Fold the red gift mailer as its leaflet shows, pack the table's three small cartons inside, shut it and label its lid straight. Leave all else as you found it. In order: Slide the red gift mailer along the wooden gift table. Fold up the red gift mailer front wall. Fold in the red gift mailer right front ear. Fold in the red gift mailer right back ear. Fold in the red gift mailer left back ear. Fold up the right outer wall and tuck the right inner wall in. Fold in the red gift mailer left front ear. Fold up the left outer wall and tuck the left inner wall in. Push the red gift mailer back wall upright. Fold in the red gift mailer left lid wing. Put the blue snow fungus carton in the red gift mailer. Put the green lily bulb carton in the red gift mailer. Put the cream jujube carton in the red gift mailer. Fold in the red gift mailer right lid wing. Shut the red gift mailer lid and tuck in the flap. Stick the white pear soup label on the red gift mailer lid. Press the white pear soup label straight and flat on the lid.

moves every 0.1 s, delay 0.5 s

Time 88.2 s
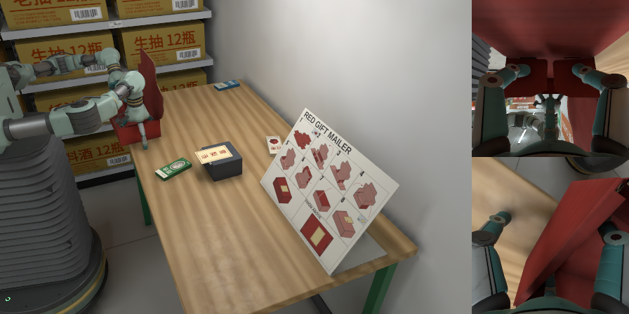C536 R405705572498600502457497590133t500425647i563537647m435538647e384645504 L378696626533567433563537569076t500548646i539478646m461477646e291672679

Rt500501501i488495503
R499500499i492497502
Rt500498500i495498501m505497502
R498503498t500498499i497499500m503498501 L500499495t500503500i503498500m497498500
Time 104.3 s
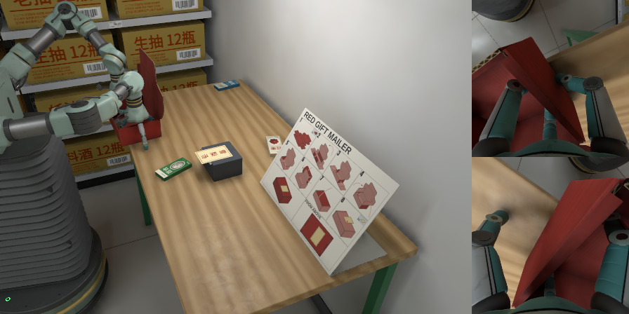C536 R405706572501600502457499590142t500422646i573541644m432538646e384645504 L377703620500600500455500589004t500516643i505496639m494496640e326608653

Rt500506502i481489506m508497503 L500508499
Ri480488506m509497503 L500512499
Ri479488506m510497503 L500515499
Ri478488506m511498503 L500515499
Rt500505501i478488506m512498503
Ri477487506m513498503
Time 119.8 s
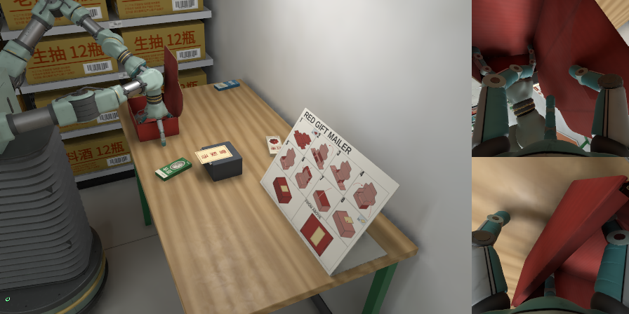C536 R423706579500600502462498592139t500424646i569540645m432538646e377646525 L417669613571564471537500593067t500542647i535480646m464480647e318594647

Rt500502501i479486505 L456499526500507500500t500500499
Ri478486505m504502501 L462500539500508501500
R500514498497499498500m505502502 L473500548500508501500
R500514498i478486505 L485500545500507501500
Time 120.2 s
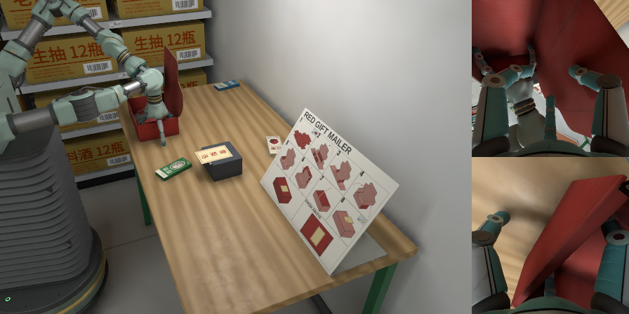C536 R423706579500600502462498592139t500424646i569539646m432538646e377646525 L416669614571564471538500593067t500542647i535480646m464480647e318594647

Rt500501501i477485505m506502502 L493500531
Rm507502502
hold
Rt500501500i477485505m508502502
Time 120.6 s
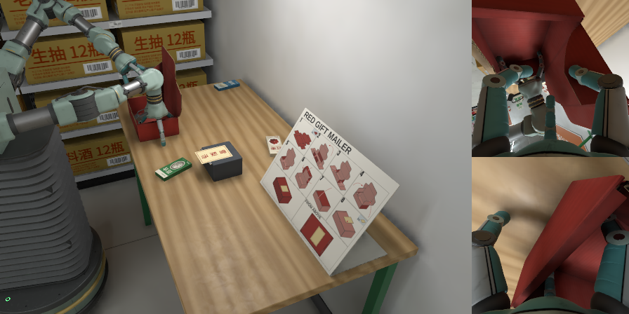C536 R423706579499600501462499592139t500424647i568539646m431538645e377646525 L405669620569564467543500590067t500542646i535480646m464480647e305598659

hold
Rm508500503
Rm509500503
Rm509499503 L500499498
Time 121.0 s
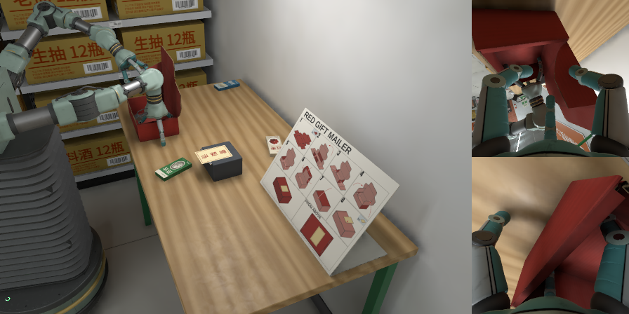C536 R422706579499600501462499593138t500424647i567538646m432539646e377646525 L400669632567564463549500587067t500542646i535480646m464480647e296612671

hold
Rm510499503
Rt500501500i479487505
Rm511498503
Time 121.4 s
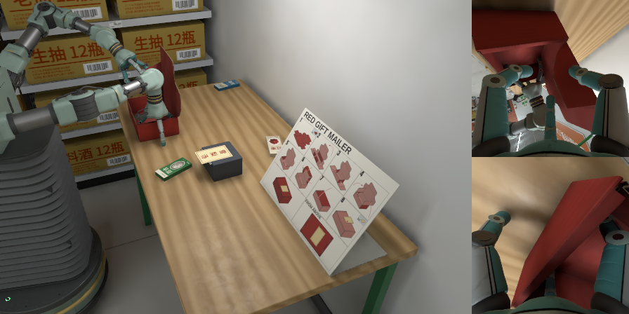C536 R422706579499600501462498593137t500424647i565538646m432540646e377646525 L400669632567565463549500587067t500542646i535480646m464480647e296612671

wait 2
R500513498m512497503 L500497499
R500507498e498501504 L500491499e500494501
R500498498e498492504 L500482499e500485501
R500487498t500500499m513496503e498482504 L500473499e500476501
R500475498t500499500i481489504e498473504 L500466499e500471500
R499469498i490494502m500499500e498470504 L498465498e501471500
R497465498i511507497m492501498e498469504 L498465498e501471500
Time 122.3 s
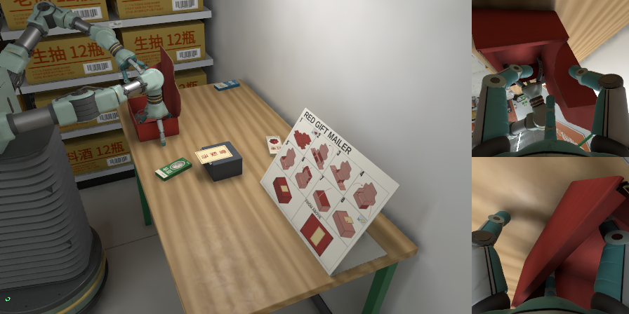C536 R423706579499600502462498592137t500424647i566538647m432540646e377646525 L400669632567565463548500587067t500542646i535480646m464480647e296612671

R497468498i518511496m491502498e498472505 L497469498e502473500
R498471498i517511495m493502498e498475505 L499472499e503475500
R498474498i511507497e498477505 L499474499e503476501
R498479498e498480505 L500479499e505477501
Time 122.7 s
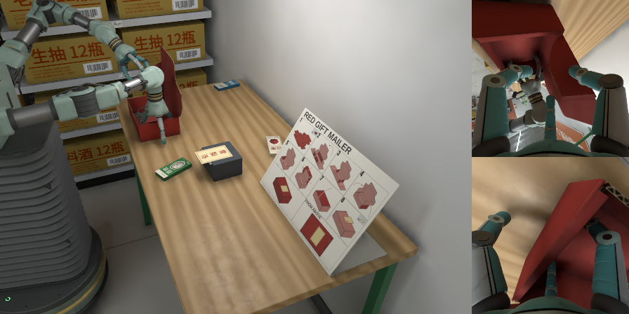C536 R423703579499600499461500592116t500425646i549527651m444536649e377641525 L401663632567565463548500587067t500542646i535480646m464480647e295606671

R498486498 L499486498e504484501
Le504493501
hold
hold
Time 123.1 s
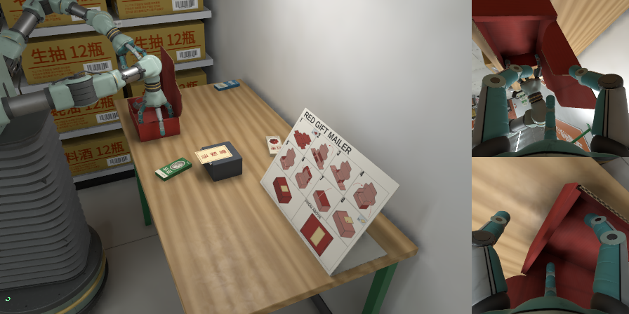C536 R423694579501600499461502592128t500424647i559533649m437537647e377631525 L401653632567565463548500587067t500542646i535480646m464480647e295596671

hold
hold
R493486487 L495504514505499503500i501499501m499499500
R487475474 L491512530510497506500t500502501i503498501m498498500
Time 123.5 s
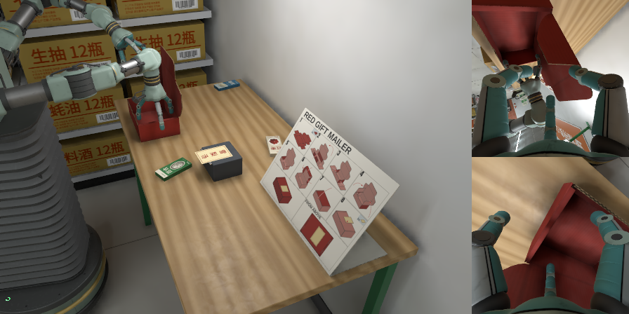C536 R423687579501600499461502592136t500424647i566538647m435538647e377626525 L401647632567565463548500587067t500542646i535480646m464480647e295590671

R480469457 L487519547515496509500i502498500
R474472447 L485523554517495511500t500503501i503498500m497498500
R472476445 L484525558518495512500t500502500
R473479451 L484526560518495513500t500503500i503499500m497499500
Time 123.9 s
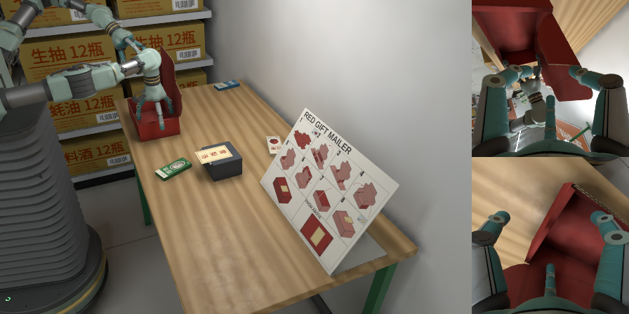C536 R423687579501600499461502592136t500424647i566538647m435538647e377626525 L401647632567565463548500587067t500542646i535480646m464480647e295590671

R480485467 L484526561519495513500m498499500e512495494
R488491482 L484527561519494513500t500503500i502499500m497499500
L484527561519494513500i502499500m498499500
L485527560519494513500t500502500i502498500m497498500
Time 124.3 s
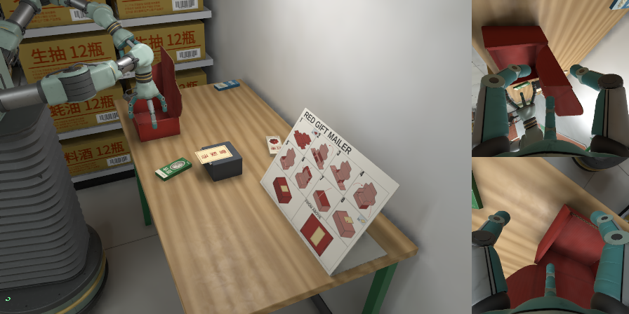C536 R419680569501600499461502592136t500424647i566538647m435538647e383619508 L398653644562574474546493589072t500544647i538478647m463478647e294588670

L485527560519495513500
L485526559519495513500t500503500i503498500m497498500
L484526559519495513500m498499500
L484526559519495513500t500503500i503499500m498499500
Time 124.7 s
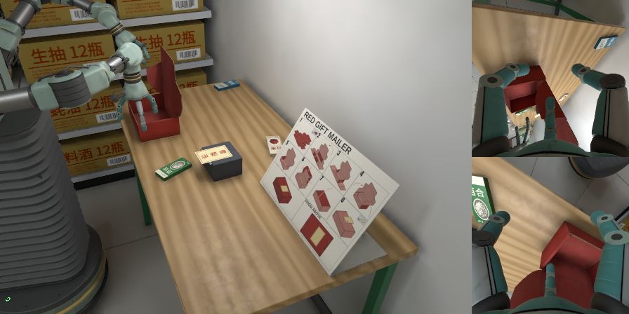C536 R412675556501600499461502592136t500424647i566538647m435538647e385615491 L392663667550586495542480588078t500547647i540477647m460477647e296586668

L484526559519495512500
L486524555517495511500
L490517539513497508500
hold
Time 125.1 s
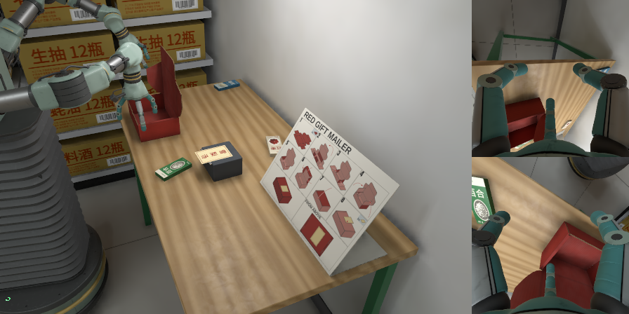C536 R412675556501600499461502592136t500424647i566538647m435538647e385615491 L387673687537591515541469586084t500550647i543475647m457475647e302585666

hold
hold
hold
hold
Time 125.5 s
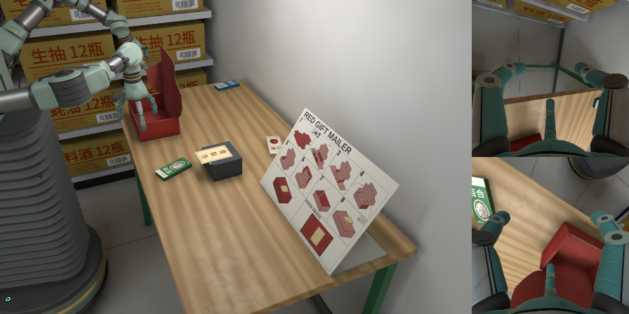C536 R412675556501600499461502592136t500424647i566538647m435538647e385615491 L382682706524591535542458581087t500552647i545474647m456474647e312588663

hold
hold
R499498497 L498497498
L497497498
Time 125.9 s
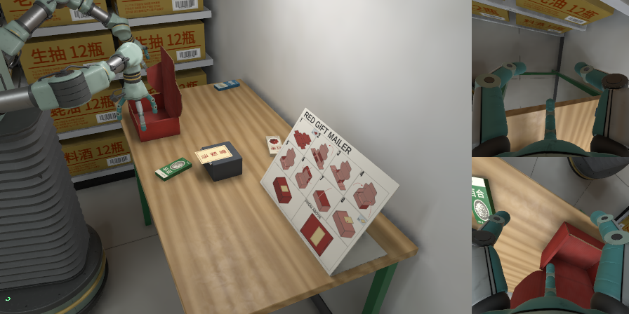C536 R412675556501600499461502592136t500424647i566538647m435538647e385615491 L381683710521590539542456579087t500552647i545474647m456474647e315589663

hold
hold
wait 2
B501502497
B504508487
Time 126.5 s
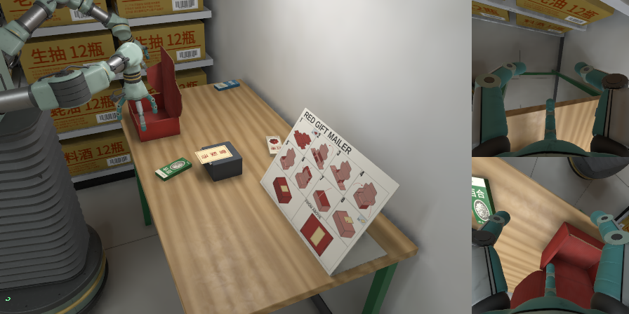C536 R412675556501600499461502592136t500424647i566538647m435538647e385615491 L381683710521590539542456579087t500552647i545474647m456474647e315589663

R499499499 B508517472
B512526458
B517534446
B520540435
B523544427
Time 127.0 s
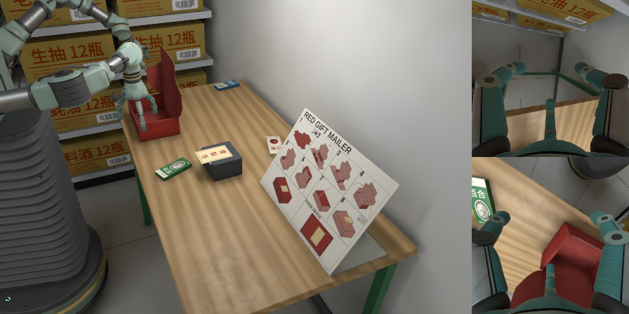C536 R412675556501600499461502592136t500424647i566538647m435538647e385615491 L381683710521590539542456579087t500552647i545474647m456474647e315589663

B524546423
B525547422
B524546424
B523543429
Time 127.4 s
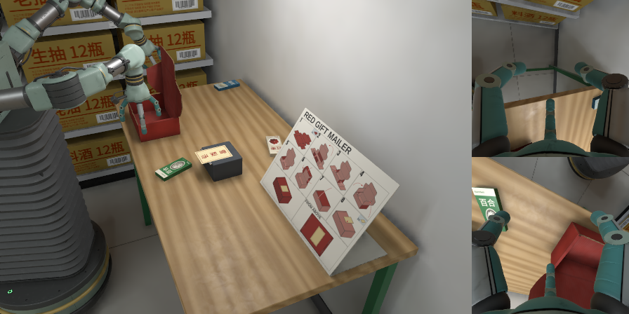C536 R416675550501600499472502596136t500424647i566538647m435538647e382615489 L402683707525590536551456574087t500552647i545474647m456474647e332590668

B520539437
B516532447
B512524459
B508516474
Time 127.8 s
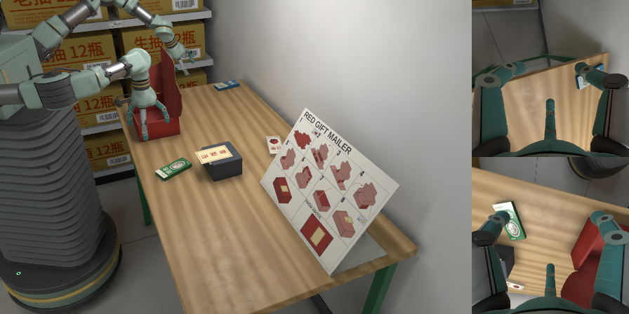C536 R422675542500600498490502599136t500424647i566538647m435538647e377615487 L438683698531590531564456563087t500552647i545474647m456474647e365589672

R496498498 B503507489
hold
hold
hold
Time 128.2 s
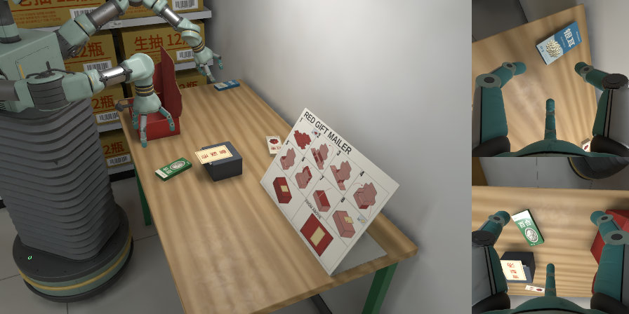C536 R427675531500600498511502599136t500424647i566538647m435538647e371615486 L476683680537590524576456548087t500552647i545474647m456474647e395589671

hold
hold
L482499510
R498498499 L464497520
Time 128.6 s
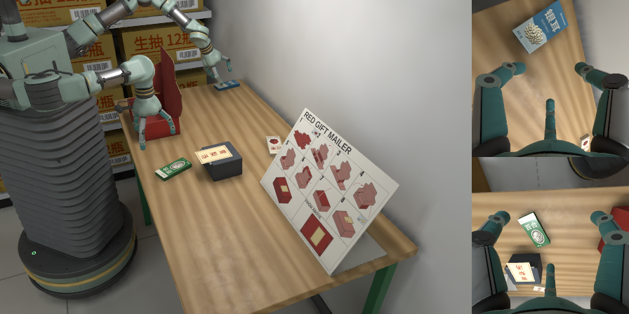C536 R428675527500600498516502599136t500424647i566538647m435538647e370615486 L483683674538590522578456545087t500552647i545474647m456474647e402588669

L448496529
L443497533
L442498534
L442499534
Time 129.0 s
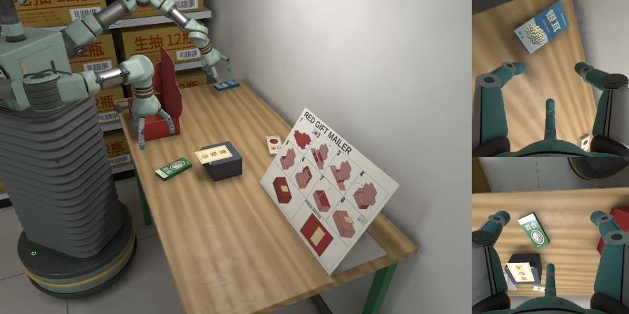C536 R427675528500600498516502599136t500424647i566538647m435538647e370615486 L483683674538590522578456545087t500552647i545474647m456474647e402589669

L443499533
L442499533
R498499499 L442499533
L445499532e465490520
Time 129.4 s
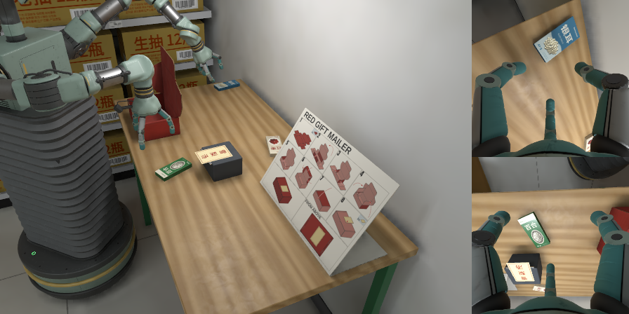C536 R427674527500600498516502599136t500424647i566538647m435538647e370615486 L470682682539590522578455545087t500552647i545474647m456474647e394583676

L459499523e476494513
hold
hold
hold
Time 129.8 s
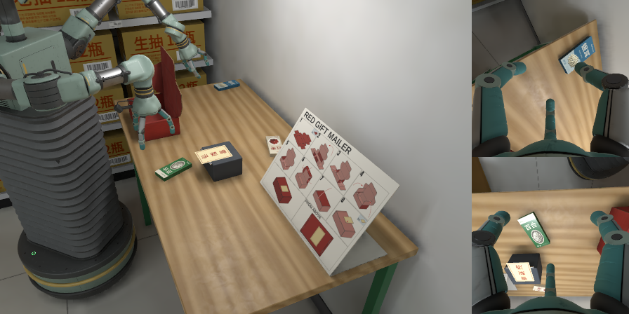C536 R427675528500600498516502599136t500424647i566538647m435538647e370615486 L453683693539590522578456545087t500552647i545474647m456474647e382577684

hold
hold
Le499505505
L498498500e492512516
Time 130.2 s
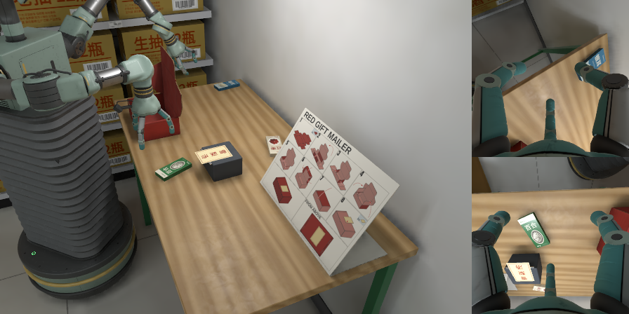C536 R427674528500600498516502599136t500424647i566538647m435538647e370615486 L439683701539590521578456545087t500552647i545474647m456474647e372574690

Le486519526
Le482525531
Le481528532
Le482531530
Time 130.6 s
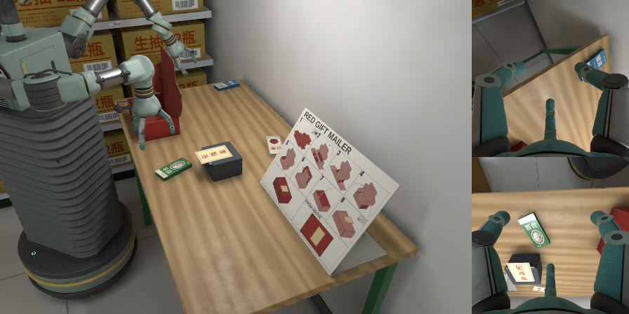C536 R427675527500600498516502599136t500424647i566538647m435538647e370615486 L438683701538590522578456545087t500552647i545474647m456474647e371574689

Le484533529
Le485534527
Le487536525
Le488536522
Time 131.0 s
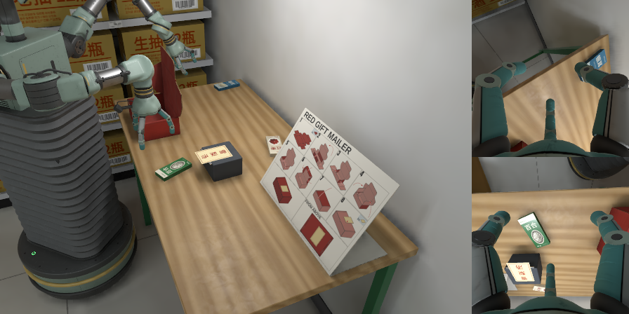C536 R427675527500600498516502599136t500424647i566538647m435538647e370615486 L438683702538590522578456545087t500552647i545474647m456474647e367578696

Le489537520
Le491536517
Le493536515
Le494534513
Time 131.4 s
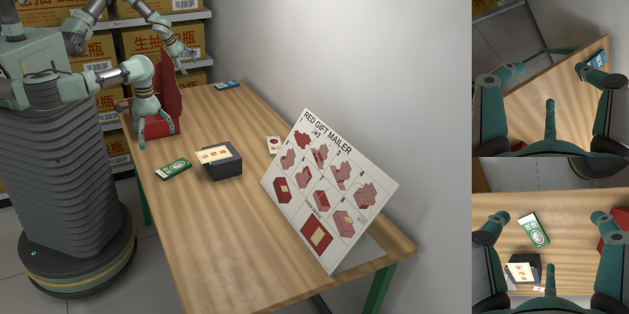C536 R427675527500600498516502599136t500424647i566538647m435538647e370615486 L438683702538590522578456545087t500552647i545474647m456474647e361587705

Le496533511
Le496532510
Le498530508
Le500529506
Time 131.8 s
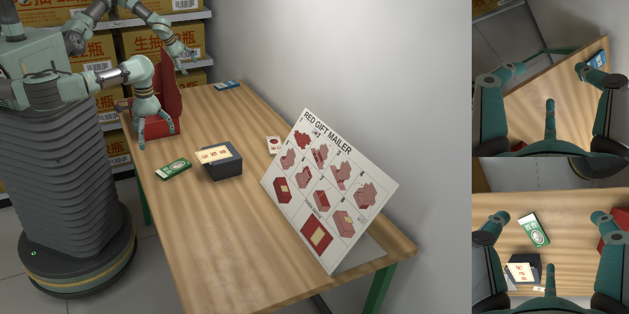C536 R427675527500600498516502599136t500424647i566538647m435538647e370615486 L438683702538590522578456545087t500552647i545474647m456474647e356598712

Le500526505
Le500524504
Le501523503
Le500522503
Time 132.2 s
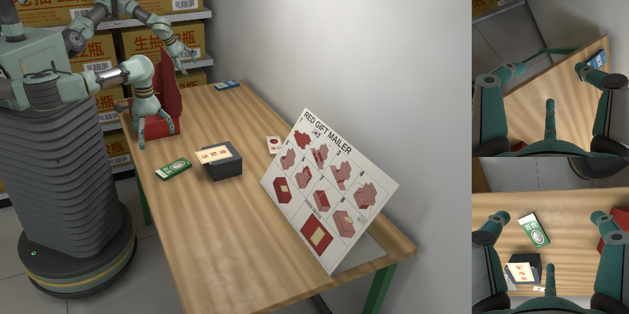C536 R427675527500600498516502599136t500424647i566538647m435538647e370615486 L438683702538590522578456545087t500552647i545474647m456474647e354608716

Le502522502
Le503519501
Le503519501
Le502517501
